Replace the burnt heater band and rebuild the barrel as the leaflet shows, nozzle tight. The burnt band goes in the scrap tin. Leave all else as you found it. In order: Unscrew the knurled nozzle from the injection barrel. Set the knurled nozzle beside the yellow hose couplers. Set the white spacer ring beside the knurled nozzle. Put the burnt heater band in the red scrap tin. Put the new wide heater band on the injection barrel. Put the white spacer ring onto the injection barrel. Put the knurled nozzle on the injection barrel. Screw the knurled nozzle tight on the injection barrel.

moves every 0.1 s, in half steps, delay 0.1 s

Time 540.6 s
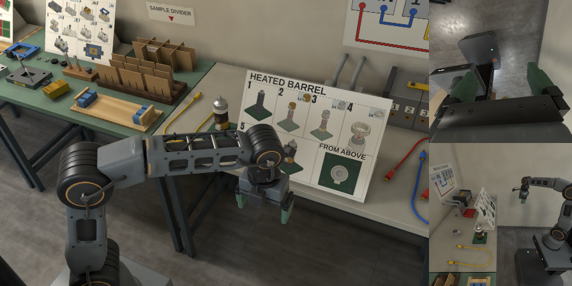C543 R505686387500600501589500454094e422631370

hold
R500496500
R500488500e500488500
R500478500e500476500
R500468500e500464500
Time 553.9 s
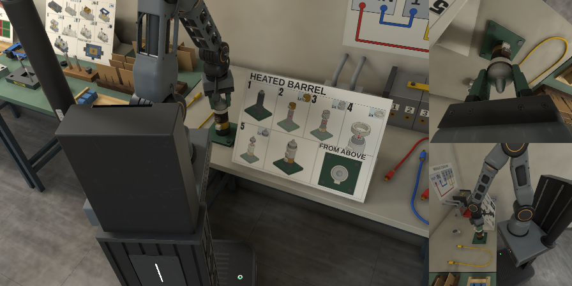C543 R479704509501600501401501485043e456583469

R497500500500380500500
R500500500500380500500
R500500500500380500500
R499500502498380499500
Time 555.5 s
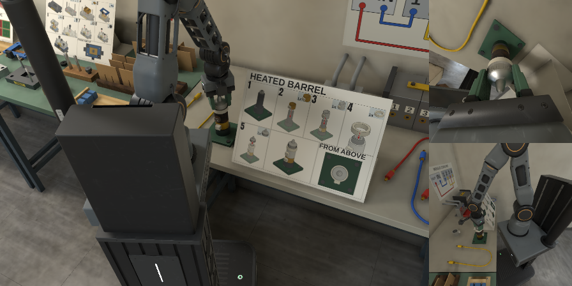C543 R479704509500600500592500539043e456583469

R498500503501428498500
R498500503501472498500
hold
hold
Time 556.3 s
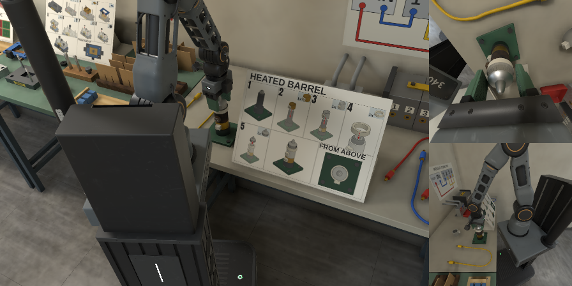C543 R479704509500600501564499577054e456583469

R500500500500616500500
R500500500502620501500
R500500500502620501500
R500500500500620500500
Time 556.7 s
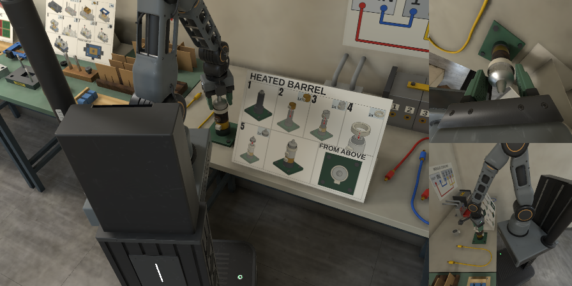C543 R479704509500600501600500505054e456583469

R500500500500620500500
R500500500500620500500
R500500500500620500500
R500500500502620501500
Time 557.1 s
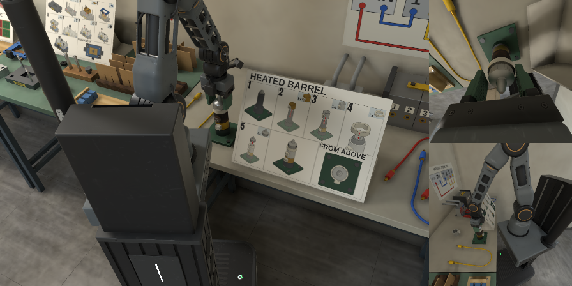C543 R479704509501600501575500434054e456583469

R500500500502620501500
R500500500500620500500
R500500500500620500500
R500500500500620500500
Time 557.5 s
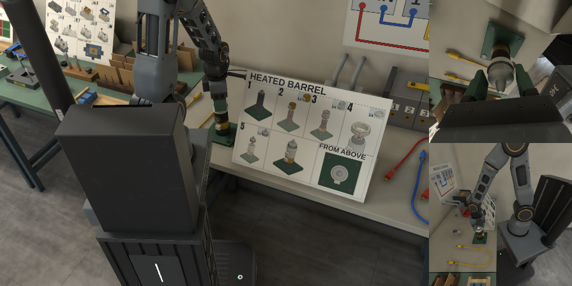C543 R479704509500600501497501400054e456583469

R500500500502622501500
R500500500502620501500
R500500500500620500500
R500498500500620500500
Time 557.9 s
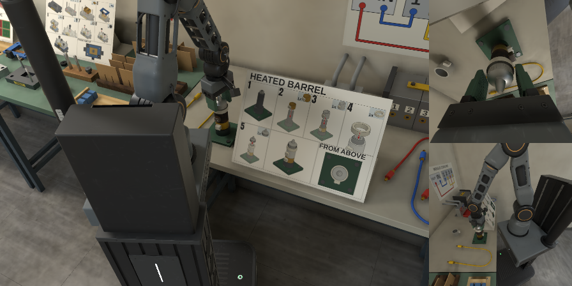C543 R479704509500600501415501447054e456583469

R500500500500622500500
R500500500500612500476
R500500500500570500500
R500500500500526500500
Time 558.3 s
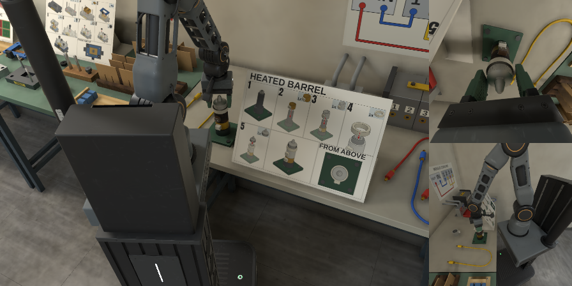C543 R479704509500600501402500520054e456583469

R500500500500504500500
R500500500
hold
hold
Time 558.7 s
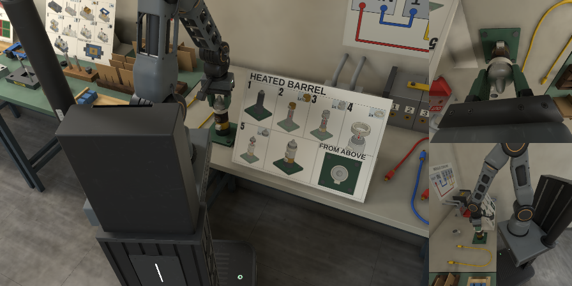C543 R479704509500600501405500531043e456583469

hold
R497500500500450500500
R497500500500402500500
R497500500500380500500
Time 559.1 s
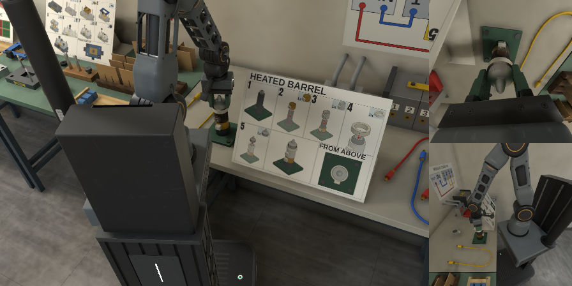C543 R479704509500600501400500509043e456583469

R497500500500378500500
R497500500500378500500
R499500502500378500500
R499500502500378500500
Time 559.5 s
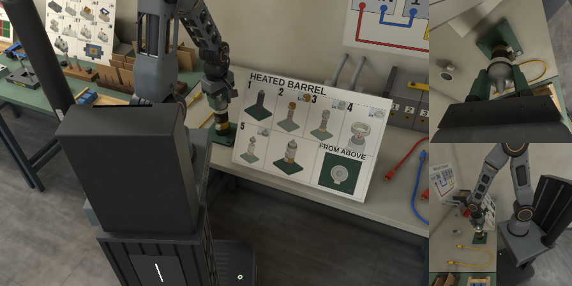C543 R479704509500600501429501429043e456582469

R499500502500378500500
R499500502500378500500
R499500502500378500500
R499500502500378500500
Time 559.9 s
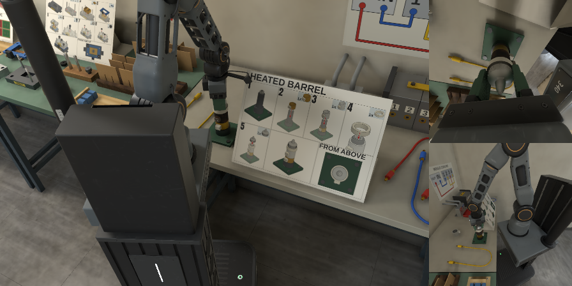C543 R479704509500600501510501400043e456582469

R499500502500378500500
R499500502501376498500
R499500502501378498500
R499500502500378500500
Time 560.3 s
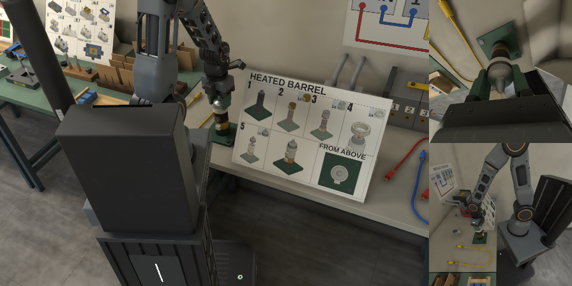C543 R479704509500600501589500454043e456582469

R499500502498378499500
R499500502498378499500
R499500502500378500500
R498500503501378498500
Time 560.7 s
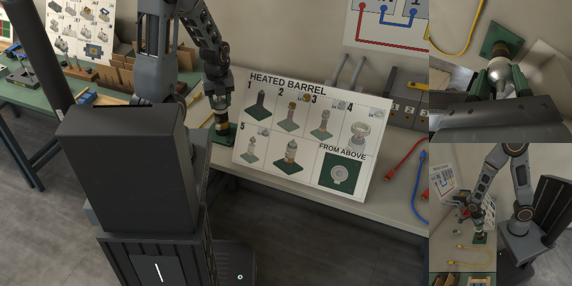C543 R479704509500600500596500528043e456582469

R498500503501386498511
R498500503500428500500
R498500503501472498500
hold
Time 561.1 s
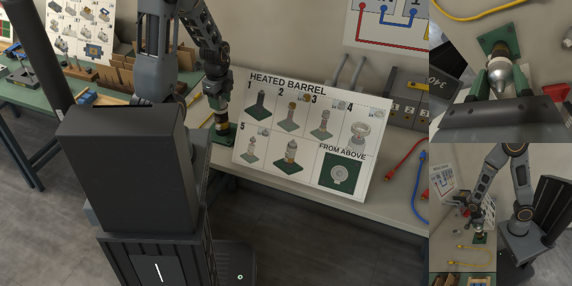C543 R479704509500600501559499580053e456582469

R500500500500506500500
R501500498500548500500
R500500500500594500500
R500500500500616500500
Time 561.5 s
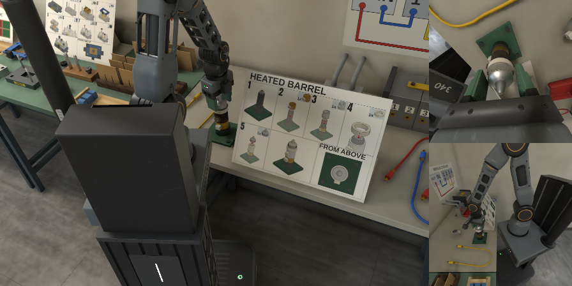C543 R479704509500600501576499565054e456582469

R500500500500620500500
R500500500502620501500
R500500500502620501500
R501500498500620500500
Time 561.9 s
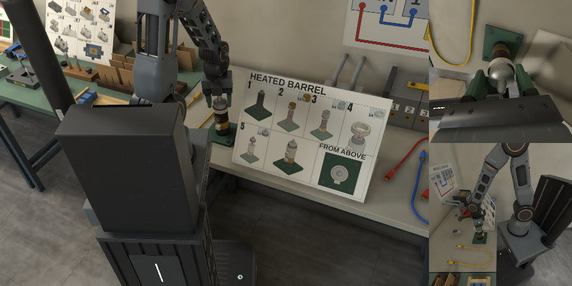C543 R479704509500600501596500472054e456582469

R500500500500620500500
R500500500500620500500
R500500500500620500500
R500500500500620500500
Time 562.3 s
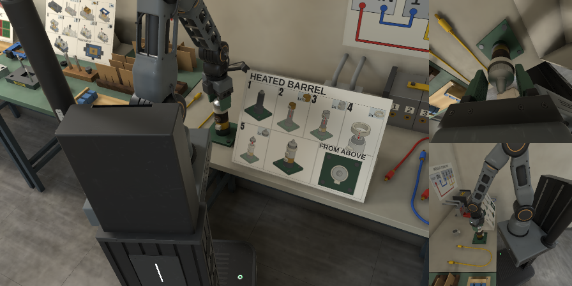C543 R479704509501600501550500413054e456582469

R500500500502620501500
R500500500502622501500
R500500500500620500500
R500500500500620500500
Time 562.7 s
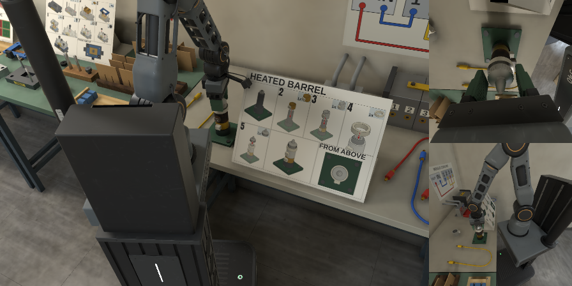C543 R479704509500600501455501411054e456582469

R500500500500620500500
R500500500500620500500
R500500500500620500500
R500500500500620500500
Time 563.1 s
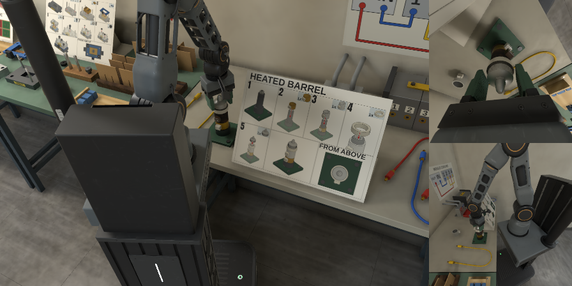C543 R479704509500600500402500478054e456583469

R500500500500612500476
R500500500500572500500
R500500500500528500500
hold
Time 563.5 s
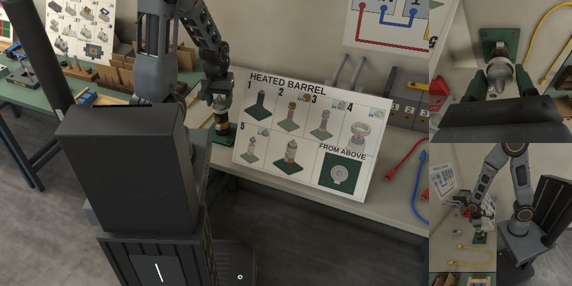C543 R479704509500600500405500531050e456583469

hold
hold
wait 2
R497498500500450500500
R497498500500402500500
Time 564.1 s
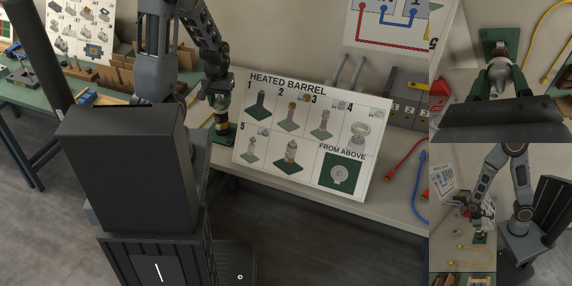C543 R479704509500600500405500532043e456583469

R497498500500380500500
R497498500500378500500
R497498500500378500500
R499498502500378500500
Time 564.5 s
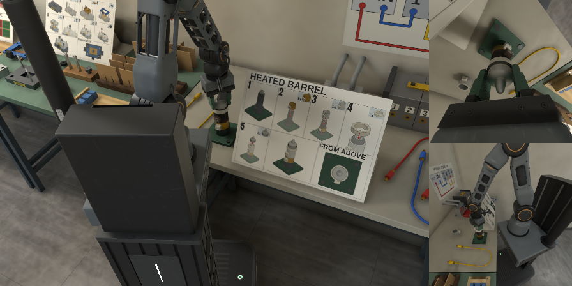C543 R479704509500600500410500456043e456582469

R499498502500376500500
R499498502500378500500
R499500502500378500500
R499500502500376500500
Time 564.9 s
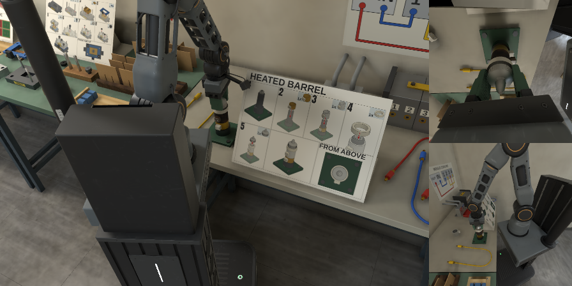C543 R479704509500600501476501403043e456582469

R499500502500378500500
R499500502500378500500
R499500502500378500500
R499500502500376500500
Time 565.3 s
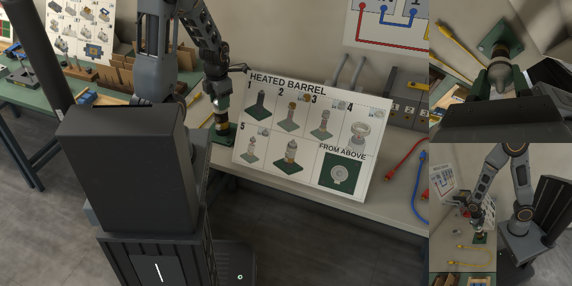C543 R479703509500600501560501420043e456582469

R499500502500378500500
R499500502500378500500
R499500502500376500500
R498500503500376500500
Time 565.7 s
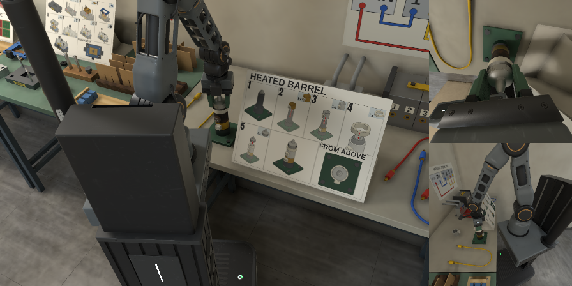C543 R479703509500600501600500495043e456582468

R498500503500378500500
R498500503501386498511
R498500503501426498500
hold
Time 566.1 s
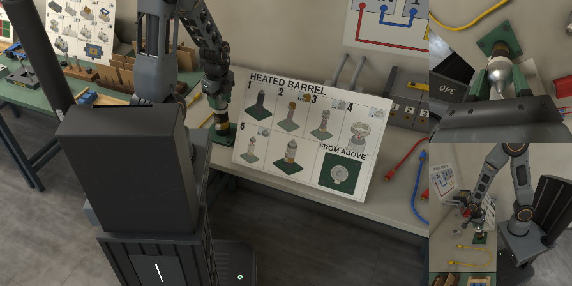C543 R479703509500600501564500577043e456582468

R496500502500494500500
R500500500500498500500
hold
R500500500500508500500
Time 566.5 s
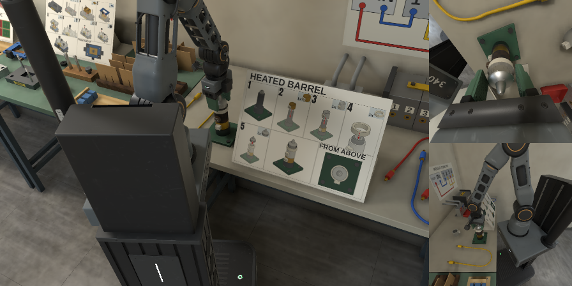C543 R479703509500600500559500581054e455582469

R500500500500548500500
R500500500500592500500
R500500500500616500500
R500500500500620500500
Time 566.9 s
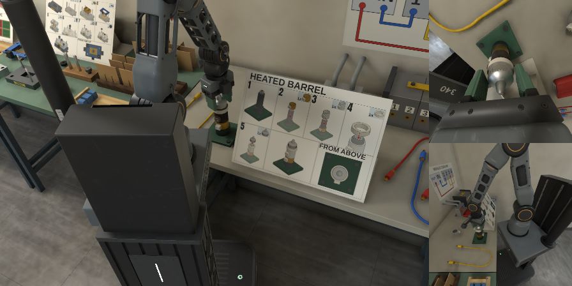C543 R479703509500600501583500556054e456582469

R500500500500620500500
R500500500500620500500
R500500500500620500500
R500500500500620500500
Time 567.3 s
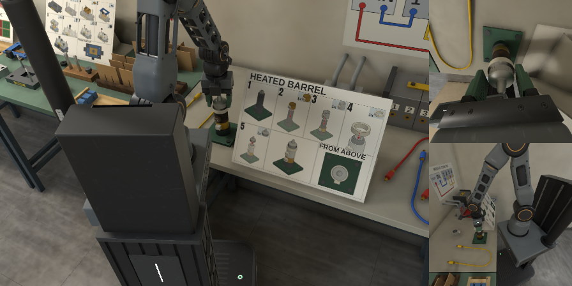C543 R479703509500600500596500472054e456582469

R500500500502620501500
R500500500502620501500
R500498500500620500500
R500498500500620500500
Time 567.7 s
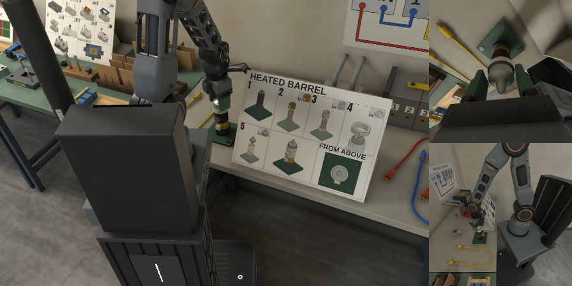C543 R479703509500600501540501408054e456582468

R500500500500620500500
R500500500500620500500
R500500500500620500500
R500500500500620500500
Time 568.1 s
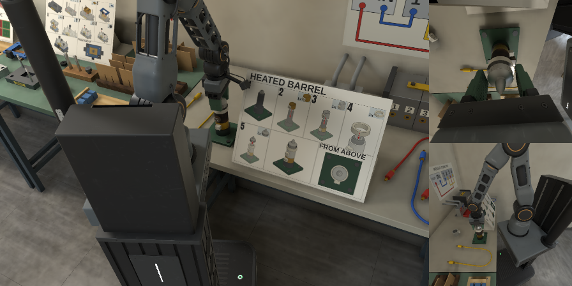C543 R479703509500600501445501416054e455582468

R500500500500620500500
R500500500500620500500
R500500500500620500500
R500500500500612500476
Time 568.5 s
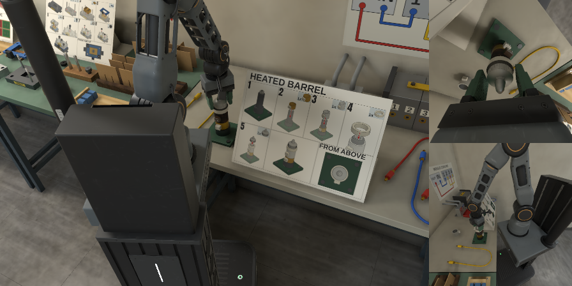C543 R479703509500600500402500478054e455582468

R500500500500572500500
hold
R500500500500504500500
hold
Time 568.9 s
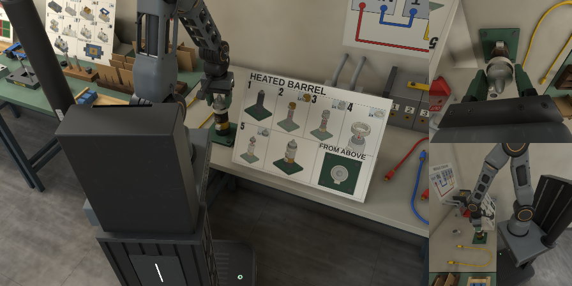C543 R479703509500600500405500531047e456582469

hold
hold
hold
R497500500500450500500
R497500500500402500500
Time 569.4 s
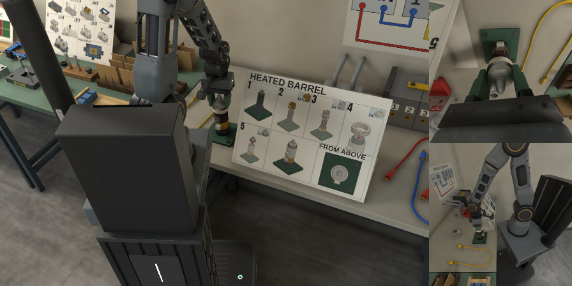C543 R479703509500600500405500531043e456582469

R497500500500380500500
R497500500500378500500
R499500502500378500500
R499500502500378500500
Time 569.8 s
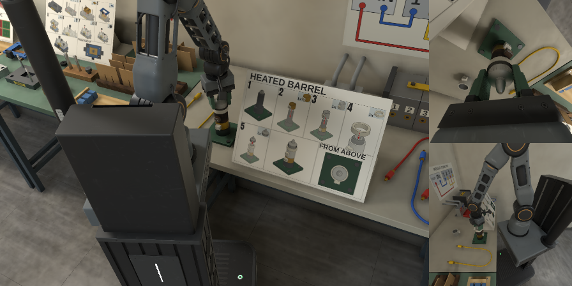C543 R479703509500600500416500446043e455582468

R499500502500378500500
R499500502500376500500
R499500502500376500500
R499500502500378500500
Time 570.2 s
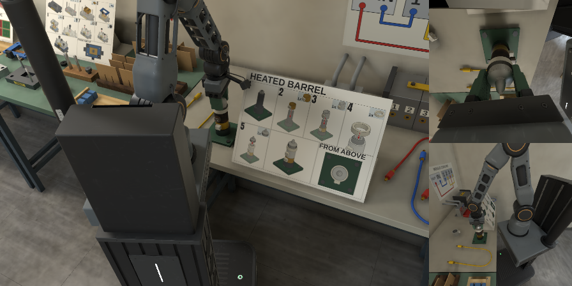C543 R479703509500600501477501403043e455582468

R499500502500378500500
R499500502500378500500
R499500502500378500500
R499500502500378500500
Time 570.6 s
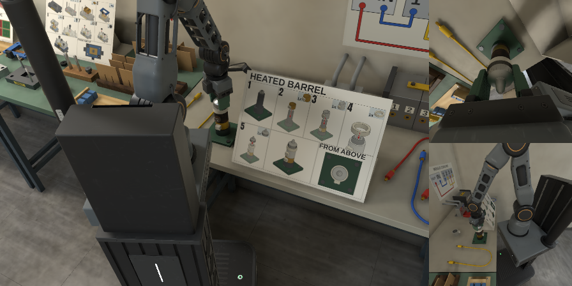C543 R479703509500600501569500427043e455582468

R499500502500378500500
R499500502500376500500
R499500502500378500500
R499500502500378500500
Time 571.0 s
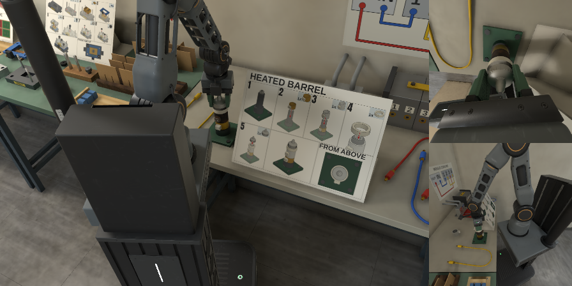C543 R479703509500600501600500495043e455582468

R499500502500378500500
R498500503500386500510
R498500503500426500500
R499500502500470500500
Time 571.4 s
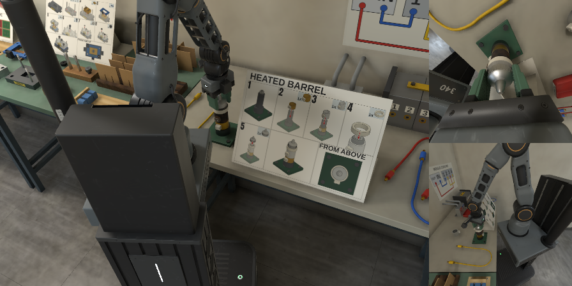C543 R479703509500600501569500572043e455582468

hold
R500500500500506500500
R500500500500548500500
R500500500500594500500
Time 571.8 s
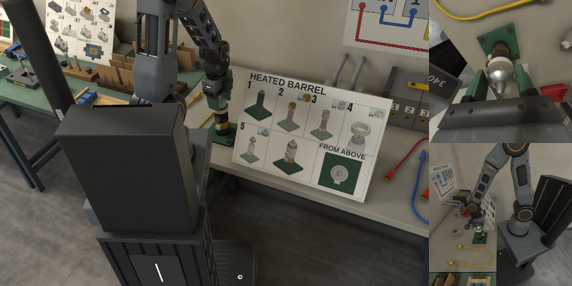C543 R479703509500600500560500580053e455582468

R500500500500616500500
R500500500500620500500
R500500500500620500500
R500500500500620500500
